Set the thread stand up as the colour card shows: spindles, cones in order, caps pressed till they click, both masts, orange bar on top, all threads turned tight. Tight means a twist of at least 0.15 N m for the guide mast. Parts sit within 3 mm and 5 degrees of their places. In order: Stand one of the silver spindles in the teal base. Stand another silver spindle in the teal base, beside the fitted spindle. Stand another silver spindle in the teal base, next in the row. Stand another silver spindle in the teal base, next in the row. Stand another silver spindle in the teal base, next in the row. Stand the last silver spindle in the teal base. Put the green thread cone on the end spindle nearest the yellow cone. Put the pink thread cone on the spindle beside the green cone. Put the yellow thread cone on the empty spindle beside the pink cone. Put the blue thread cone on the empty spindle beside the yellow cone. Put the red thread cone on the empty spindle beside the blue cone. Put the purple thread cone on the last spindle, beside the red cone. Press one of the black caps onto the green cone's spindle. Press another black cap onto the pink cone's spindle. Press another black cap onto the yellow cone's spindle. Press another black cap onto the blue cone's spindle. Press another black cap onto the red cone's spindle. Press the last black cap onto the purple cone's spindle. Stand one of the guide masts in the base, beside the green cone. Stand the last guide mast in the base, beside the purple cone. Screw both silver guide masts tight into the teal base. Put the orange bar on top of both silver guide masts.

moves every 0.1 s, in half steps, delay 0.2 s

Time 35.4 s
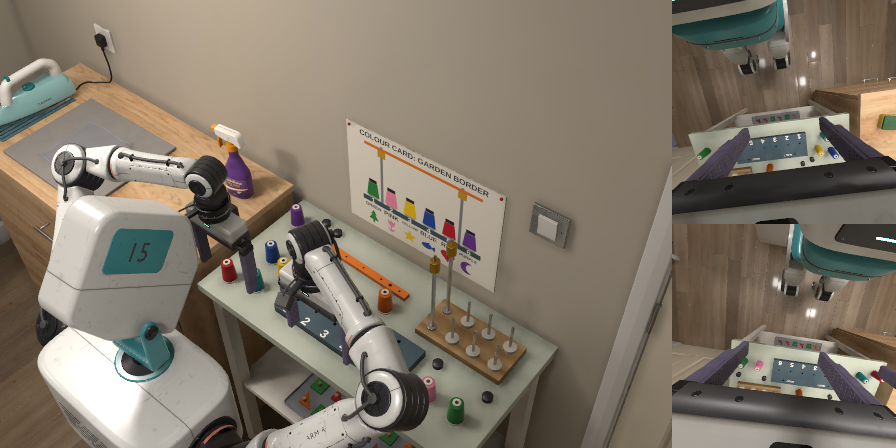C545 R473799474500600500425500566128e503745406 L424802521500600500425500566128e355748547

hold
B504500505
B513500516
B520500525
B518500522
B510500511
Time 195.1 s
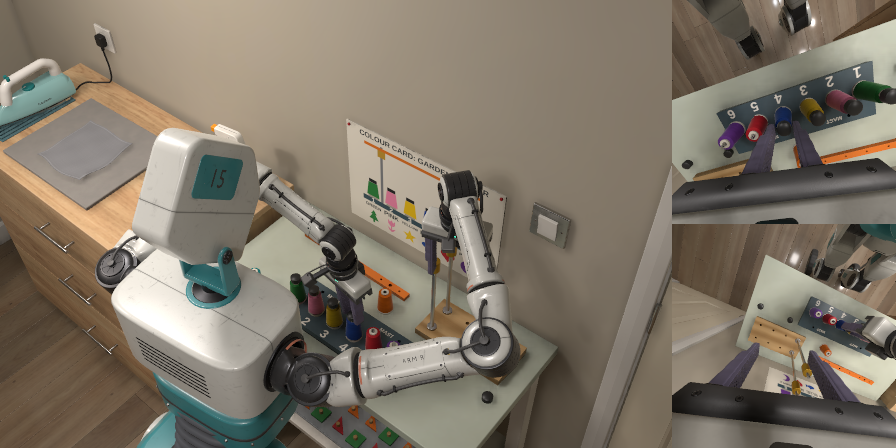C545 R541810520503600508410500544090e545768444 L486864540508600506438500579036e421770572

R500508500500498500460 L500496500
R497524501500494500460 L498488499499500502500
R494548500497488501460 L494470504
R493572501497484501460 L487448512500498500500
R490586503497482501476 L470438525500498500540
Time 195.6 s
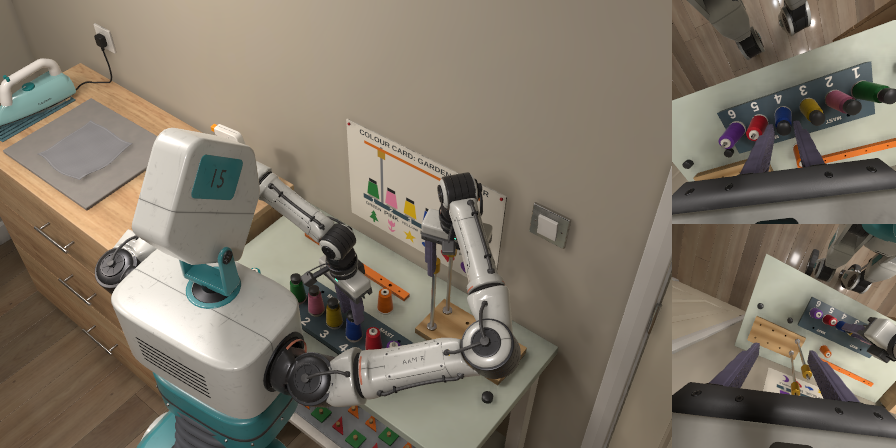C545 R541813520503600508409500542080e546769444 L486863540507600506438500579036e421769572

R489594500496482500500 L452440543500498500540
R489596500496482500500e506526500 L437448559499496502540e420468532
R490596503497480501500e506524502 L431452563499494502540e414472530
R491596501497480501500e506528507 L429454562499494502529e411480528
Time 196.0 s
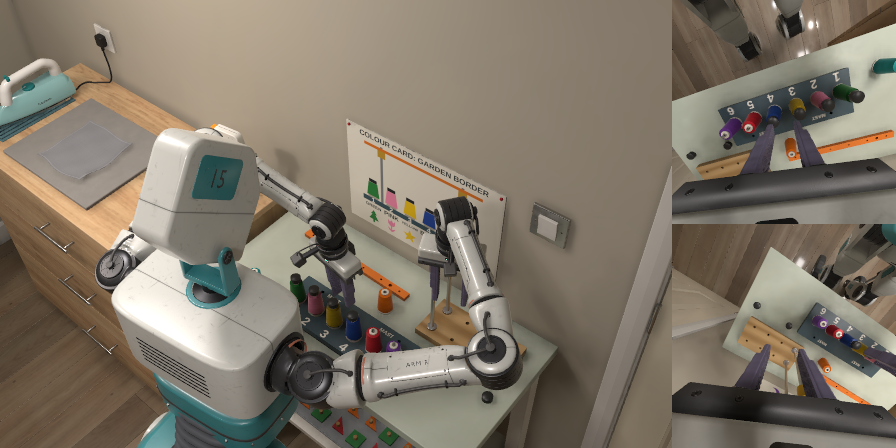C545 R539831520502600505405500530050e548775443 L480851546508600506437500578039e411763576

R491596501497480501500e506528511 L431456563500496500500e410484524
R490594503497480501500e505526515 L430458565502496501500e411488518
R491590501497482501500 L429456564501496503500e413492512
R494574500497486501500 L429456562499496502500e413496508
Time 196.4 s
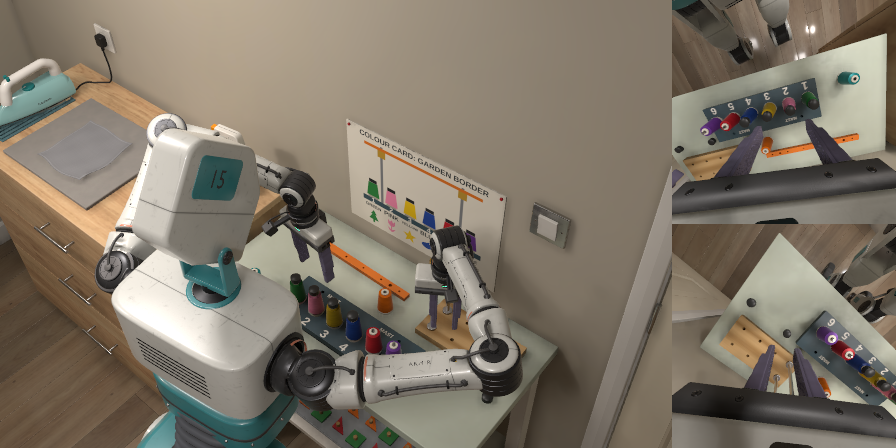C545 R537853521500600502401500515034e549781445 L465840560508600506434501575090e391758583

R496552500498490499500 L431456563499494502500
R497530501 L430456565
L430454565501496503500
L429456562501494503500
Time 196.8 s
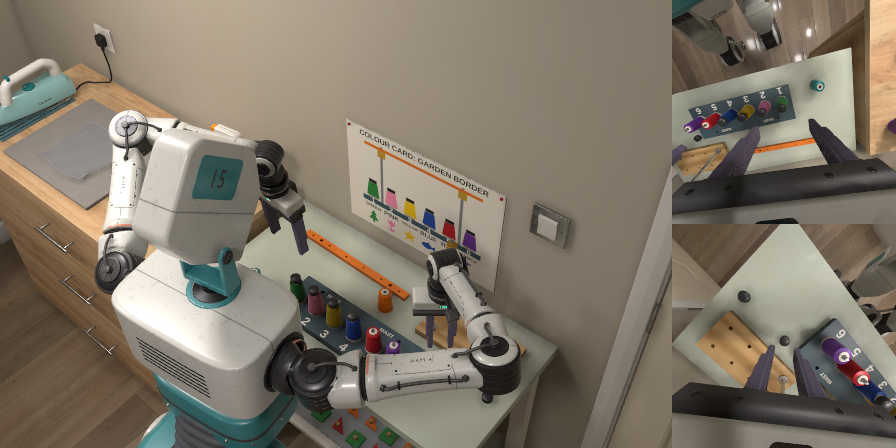C545 R535869521500600500400500504034e549786449 L449830574507600506431501573090e371757585

L431456563502494501500e434506488
R500500500 L430456565500496500500e439506486
L430454565499496502500e447508487
L431458563501494503500e455510488
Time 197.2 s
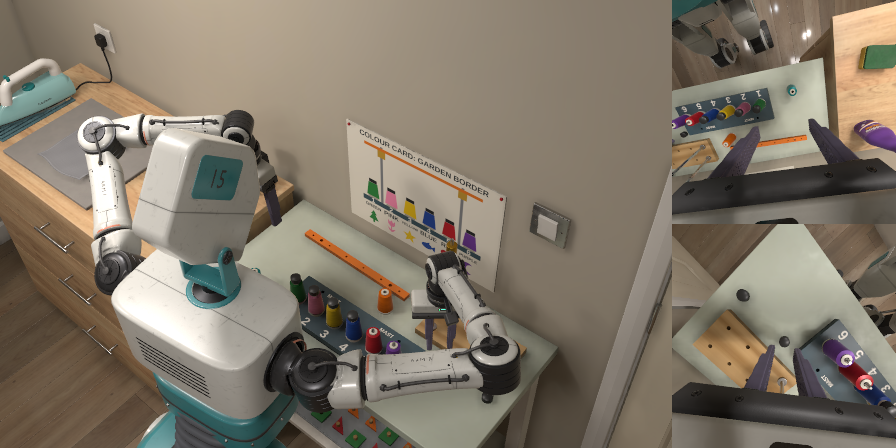C545 R535871521500600500400500503034e549786449 L434820588507600506429500570090e354759584

L435464560e461510489
L445476549502496501500e471508491
L462494534
L481504520
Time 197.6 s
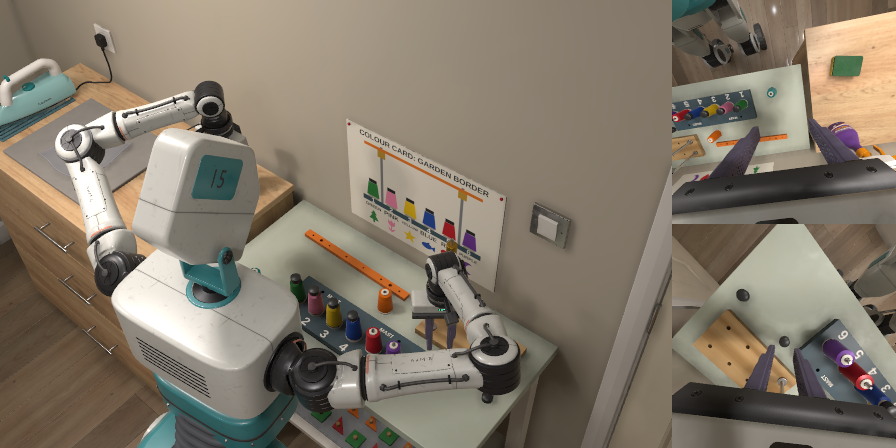C545 R535871521500600500400500504034e549786449 L418811602506600506427501568090e343762581

L493504508
hold
hold
hold
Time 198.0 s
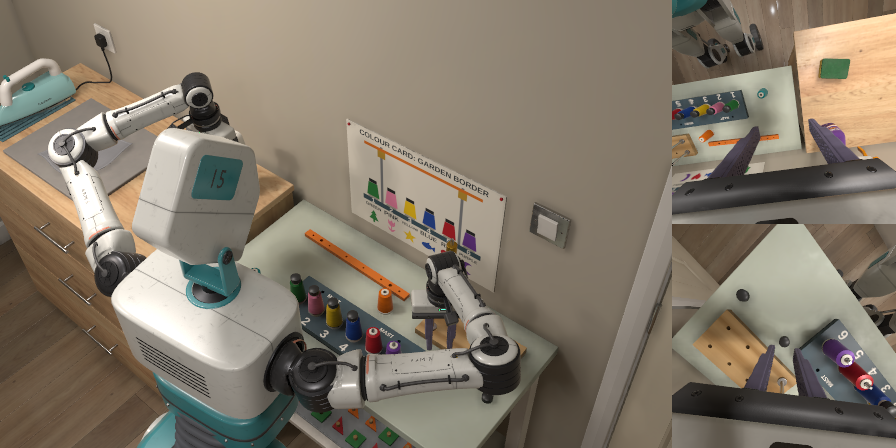C545 R535871521500600500400500504034e549786449 L413811607506600506426500567090e340763580

hold
R498520499
R498542499500498500500
R501564498
R499574497
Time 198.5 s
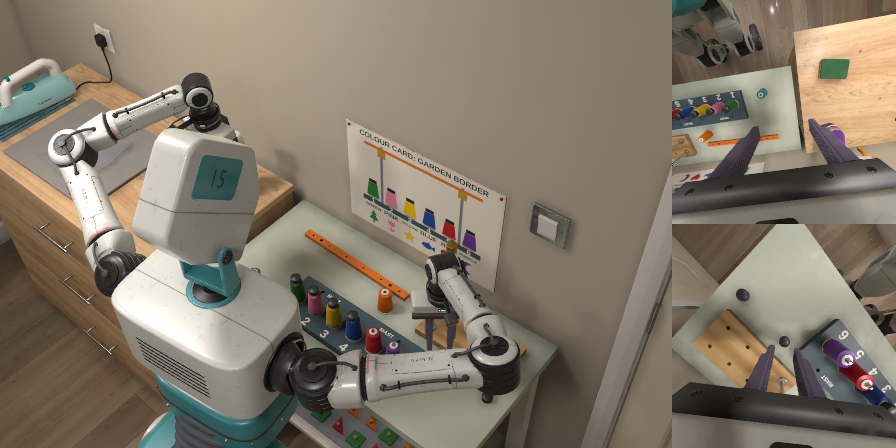C545 R535872521500600500400500504034e549787449 L413810607506600507426500567090e340763580

R499560497
R500538500
R500518500
hold
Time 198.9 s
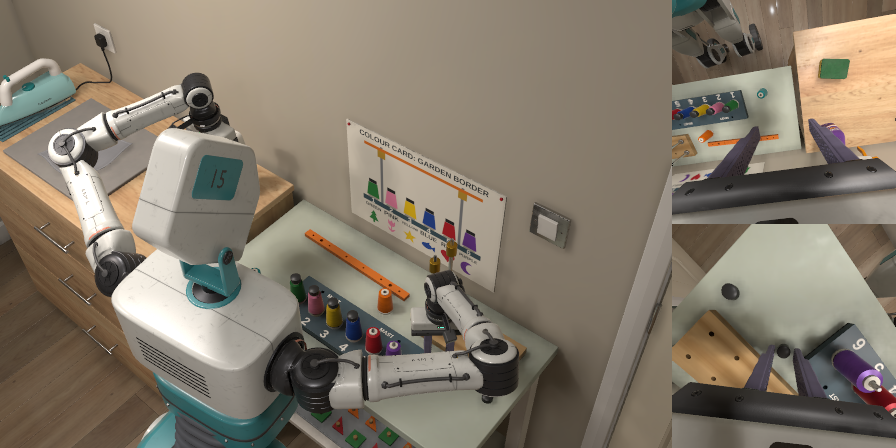C545 R535886520500600500400500503034e550793452 L413810607506600507426500567090e340763580

R500500500
R500500500500500500466
hold
hold
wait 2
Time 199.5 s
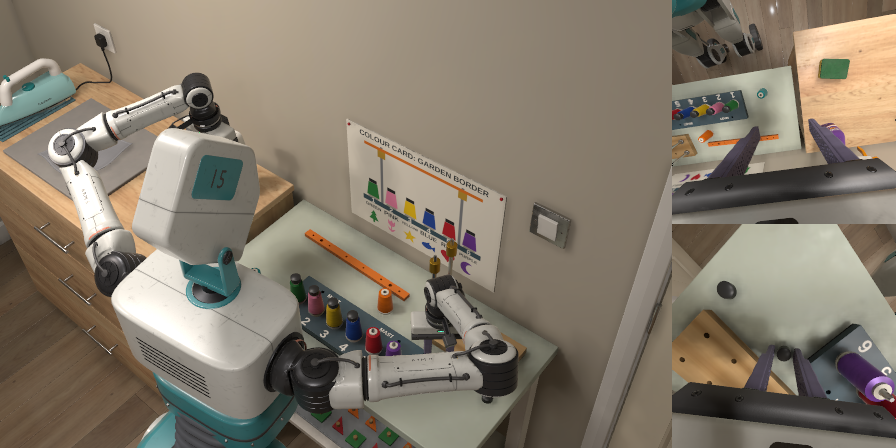C545 R535889520500600500400500503034e550794452 L413810607506600507426500567090e340763580

hold
R500498500
R500484500
R500464500
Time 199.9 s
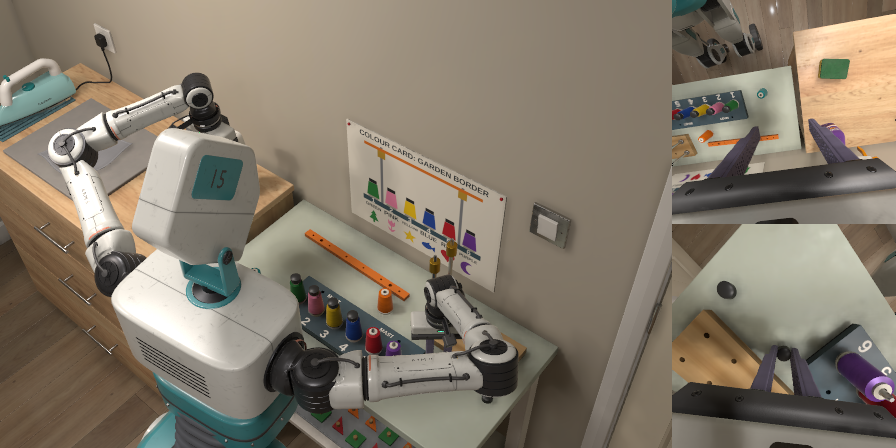C545 R535889520500600500400500503024e550794452 L413811607506600507426500567090e340763580

R500440500e499474491
R495420502e499464487
R481410505
R465414507
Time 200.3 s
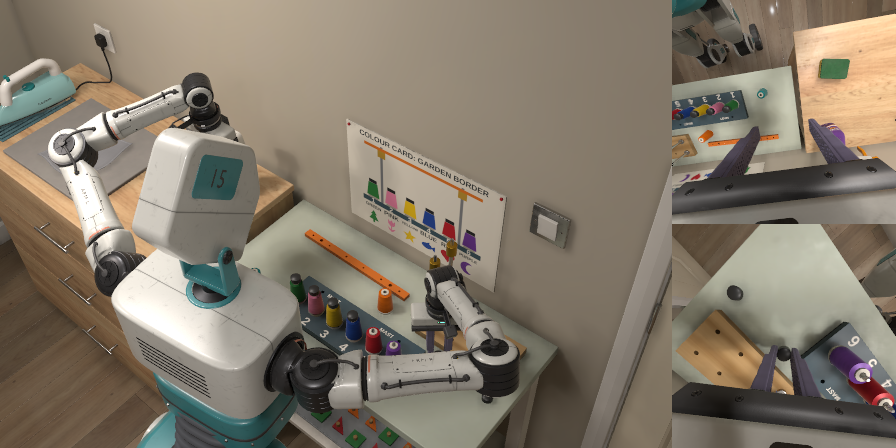C545 R535879520500600500400500503024e550790450 L413810607506600507426500567090e340763580

R443430513
R423450518
R411468522e493478553
R405484522e490478561
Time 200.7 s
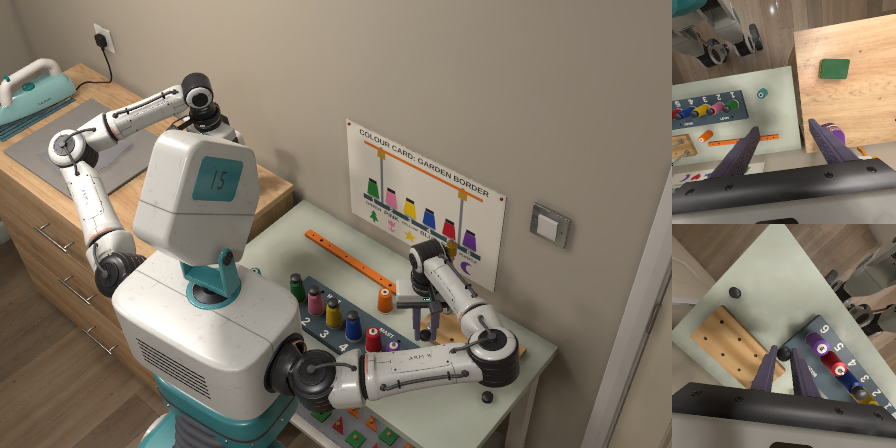C545 R525861523500600500400500503024e549784451 L413810607506600507426500567090e340764580

R407494521e487484564
R416498520e483488562
R438506516
R462514508
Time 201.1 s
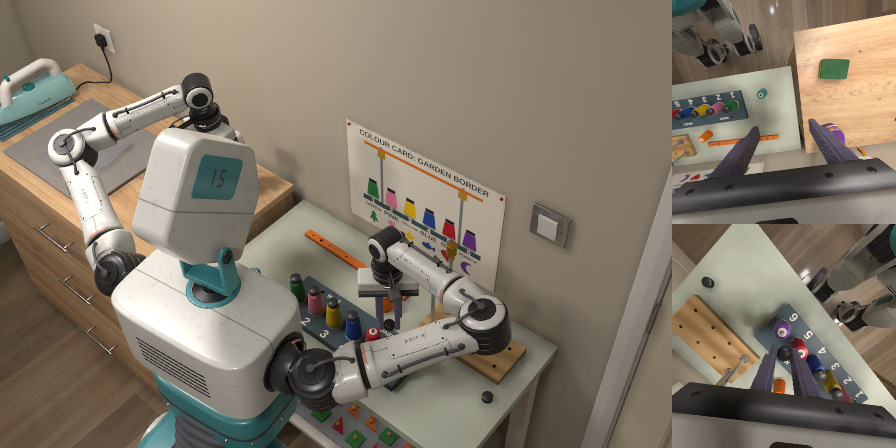C545 R505858527501600500400501503024e547779465 L413811607506600507426500567090e340763580

R483512504
hold
hold
hold
